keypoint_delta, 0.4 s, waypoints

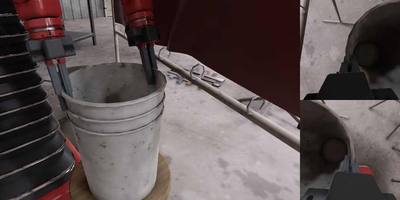R -179 221 379, 17 96 -22, -82 1 -58, 5. L 9 219 511, 21 93 -31, -82 -1 -57, 6. Camera 978, 0 48 87, 100 0 0

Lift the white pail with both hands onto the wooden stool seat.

R501502501530501524468500478 L498504499470499479533499521
